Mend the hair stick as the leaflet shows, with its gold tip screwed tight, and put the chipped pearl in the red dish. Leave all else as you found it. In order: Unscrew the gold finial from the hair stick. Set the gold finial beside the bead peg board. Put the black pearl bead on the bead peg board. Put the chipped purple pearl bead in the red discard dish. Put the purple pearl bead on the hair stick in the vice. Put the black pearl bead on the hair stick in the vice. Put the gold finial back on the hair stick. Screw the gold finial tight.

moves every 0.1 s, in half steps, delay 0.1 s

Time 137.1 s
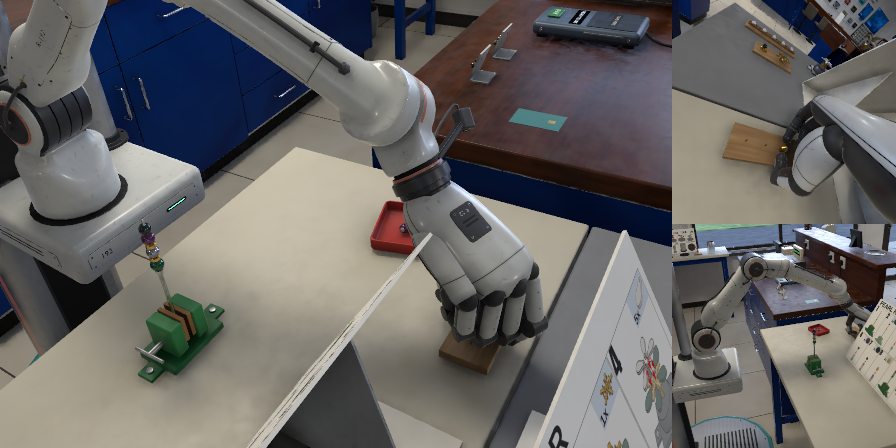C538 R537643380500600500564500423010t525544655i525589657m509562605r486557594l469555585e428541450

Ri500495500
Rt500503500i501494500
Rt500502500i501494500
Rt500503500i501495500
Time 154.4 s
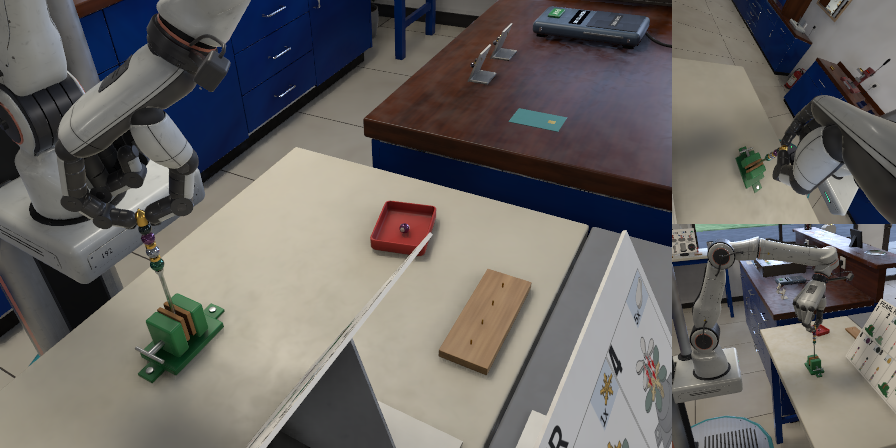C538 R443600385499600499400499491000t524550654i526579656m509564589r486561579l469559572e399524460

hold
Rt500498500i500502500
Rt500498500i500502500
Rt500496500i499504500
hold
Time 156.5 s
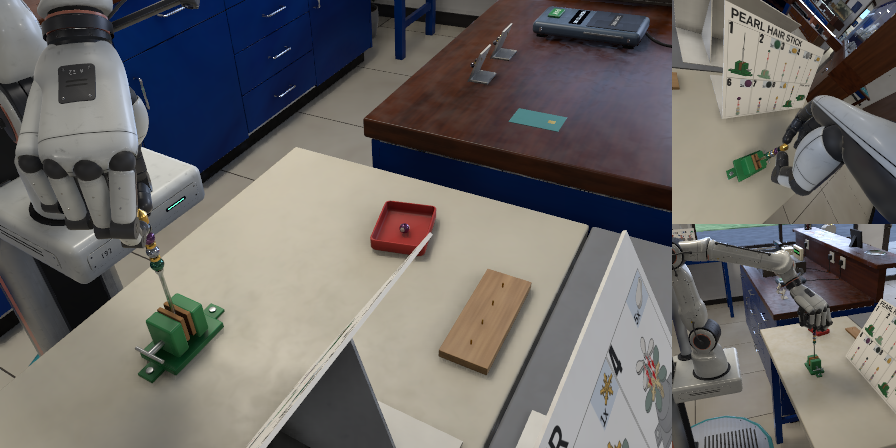C538 R443600383499600501518501402006t524547655i525587657m508561605r486557593l470555584e366521492

R497498497499454497500
R499498497499452496500
R499498497499452496500
R501498496501454498500
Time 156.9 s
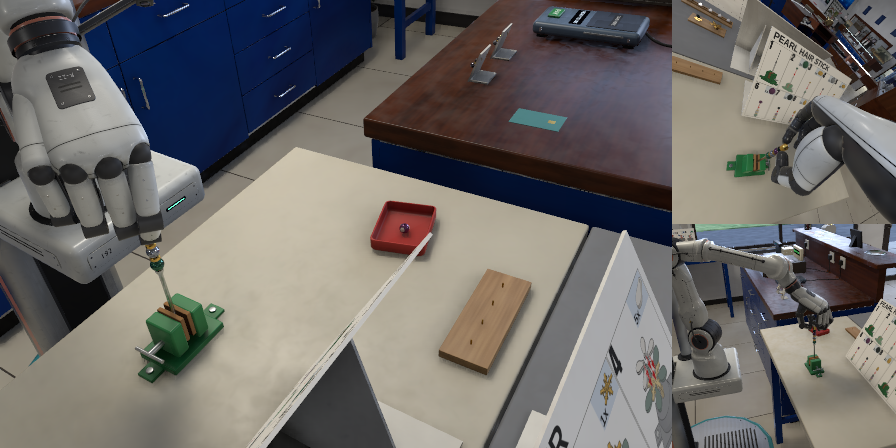C538 R443600383499600501553501415006t524547655i525587657m508561605r486557593l470555584e367521495

R501498498501454498500
R501500498501452498500
R501498498501450498500
R501500498501448498500
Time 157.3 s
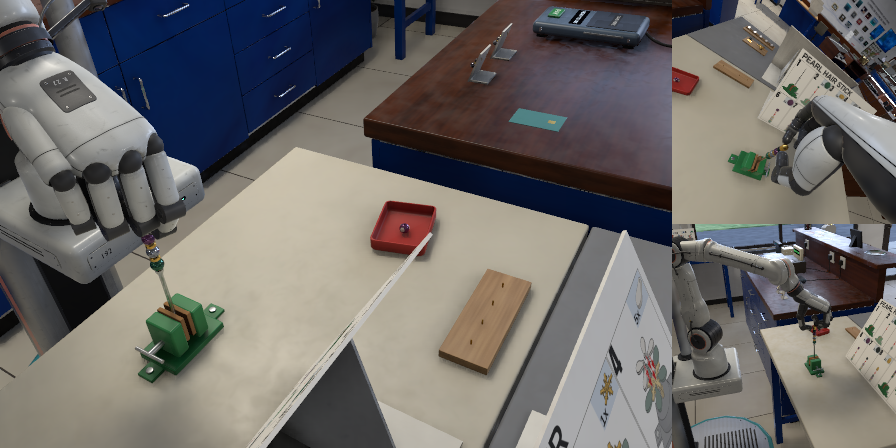C538 R443599383499600500579501439006t524547655i525587657m508561605r486557593l470555584e371520491

R503500499503442497500
R502500501503436499500
R503500499503430499500
R502500501503424499500
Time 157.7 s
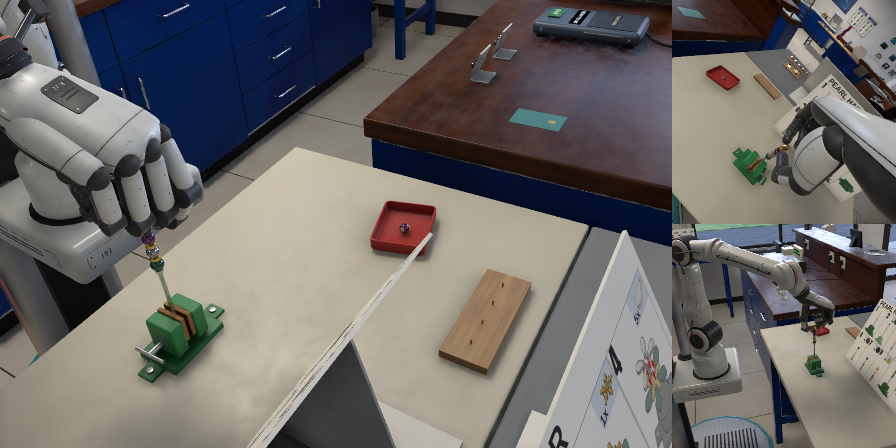C538 R443599383500600499598500479006t524547655i525587657m508561605r486557593l470555584e376519481

R502500501504416499500
R502500501504410501500
R502500501504408501500t500501500
R501500503504414501500t500505500i500495500
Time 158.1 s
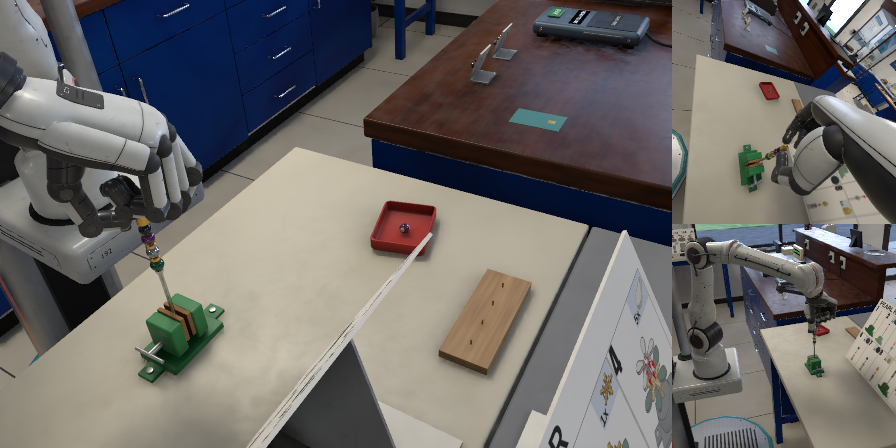C538 R444599383501600498592500539006t524547655i525587657m508561605r486557593l470555584e382521463

R502500501505428504500
R502500501505452504500t500504500i500495500
R502502501t500498500i501494500
R499500502503512503500t500498500i500499500
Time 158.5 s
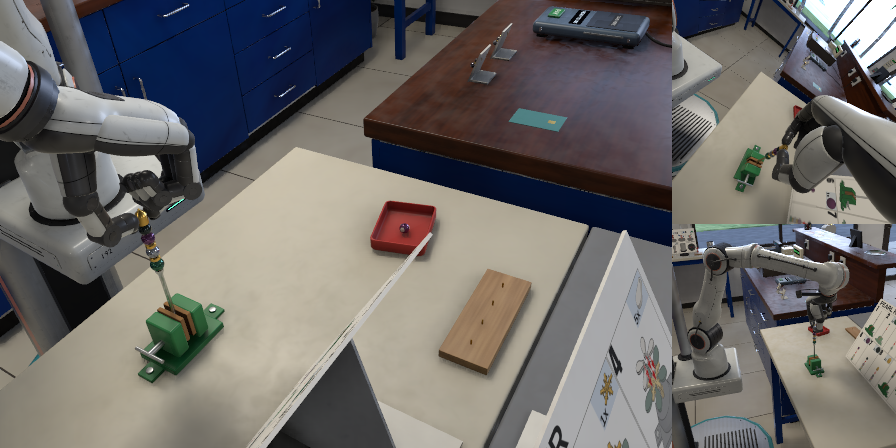C538 R444599383501600499559500581000t524551655i525583657m508561605r486557593l470555584e390526449

R497500501501540503500t500501499i500498498m500501500
R496500501500566500500t500504498i500497497m500500496r500500496l501501497
R496500501500586500500t501506498i501495497l501501496
R494498498499594497500t501505498m500500495r500500496
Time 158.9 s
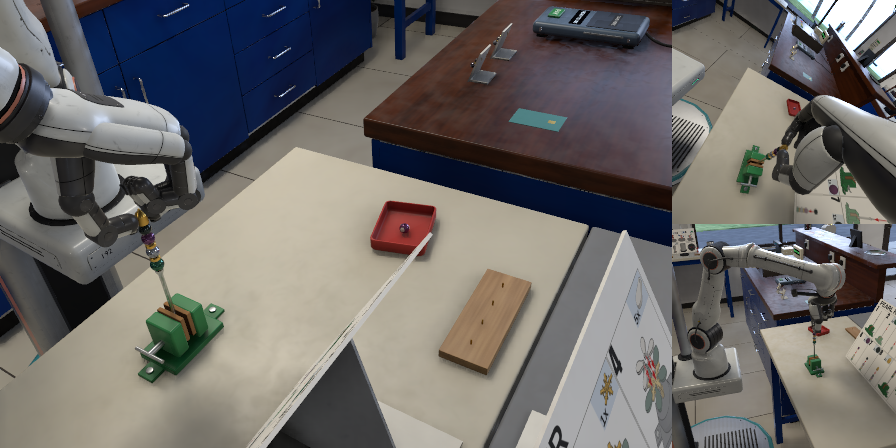C538 R444600383499600500577501563000t524550654i526581656m509562604r486558593l470556584e387524453

R496496501497590497500t501505498i501495498m500500495r500500496l501501496
R496496501496588499500r500500496
R496498501494580498500m500500496r500501496l500501497
R495498503494572498500m500500496r499501496l500501497
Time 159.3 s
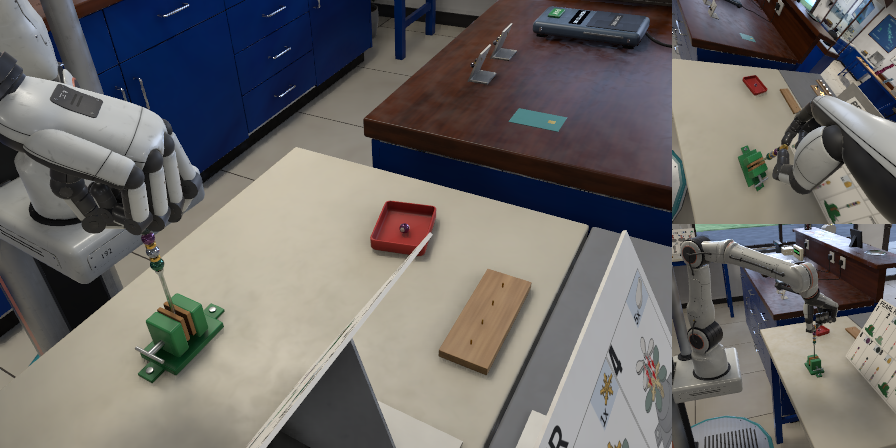C538 R444600382499600502600501501000t524551654i526580656m509562597r486558587l470557578e379520472

R495496503496568499500
R497498501496562499500m500500496r499501496l500501497
R497498501496554501500
R497498503496550501500m500501497r500501497l500501497
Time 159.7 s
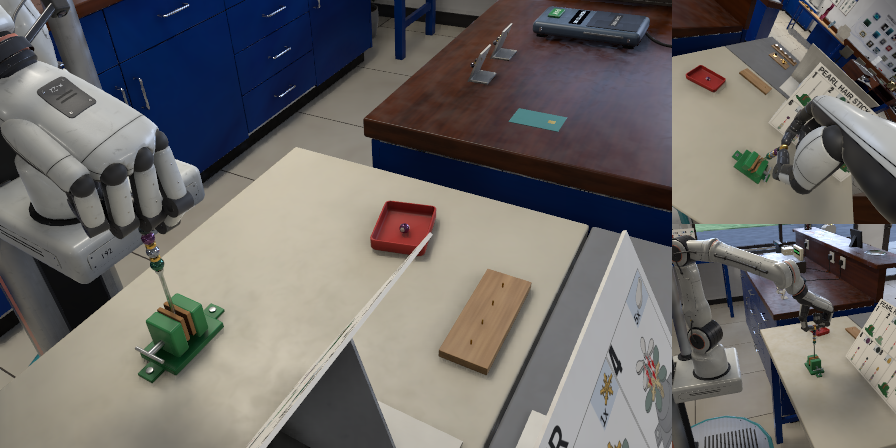C538 R443600382500600502588501452000t524551654i526580656m509562593r486558583l469558575e374520487

R497498503497550501500m500502498r500502498
R497498501497548501500
R497498501497548501500
R497498503497548501500
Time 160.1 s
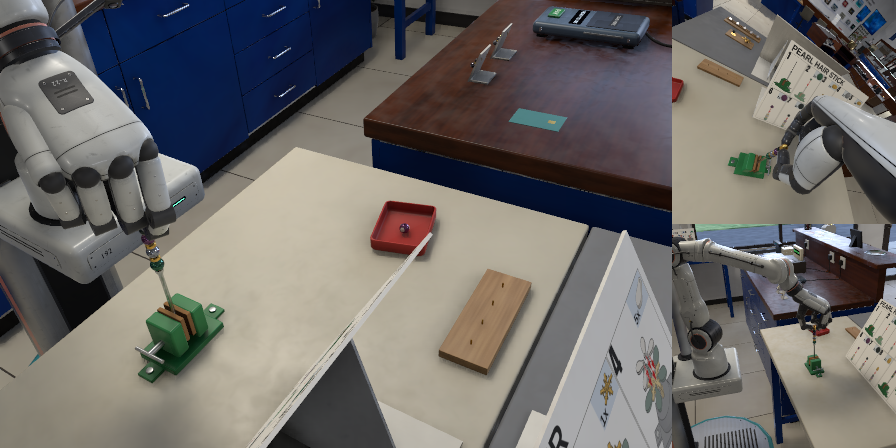C538 R443600383500600501564501423000t524551654i526581656m509563590r486560580l469559572e369521494

R499498502497548501500
R499498502497548501500
R499498502497550501500
R499498502499554502500
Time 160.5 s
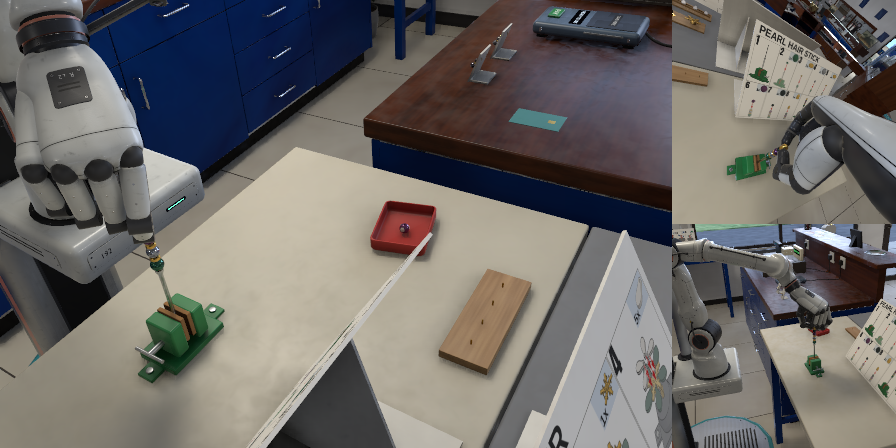C538 R443600383500600501532501405000t524551654i526581656m509564590r486560580l469559572e365521494

R499498502499556502500
R499498502499568502500
R499498502499584502500
R499500502501596504500
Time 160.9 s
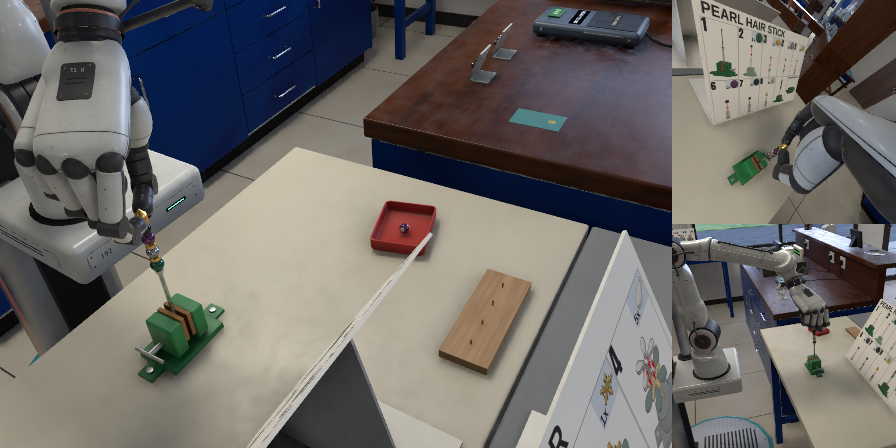C538 R442600383501600500487500401000t524551654i526581656m509564590r486560580l469559572e367520488

R499498502501602504500
R502498501501602503500t502506498
R502498501503604503500
R502500501503596503500
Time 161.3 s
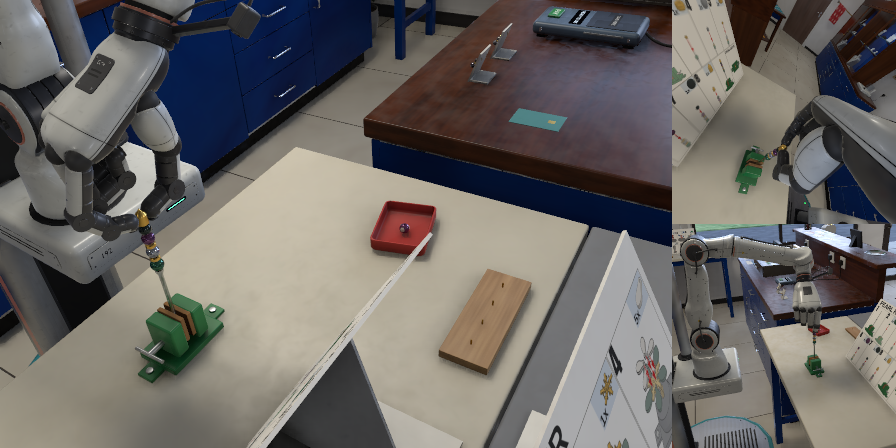C538 R443599384501600499424500436000t524550654i526580656m509564590r486560580l469559572e384520474

R501500498503580503500
R499498497504552501500
R499500497502524501500
hold
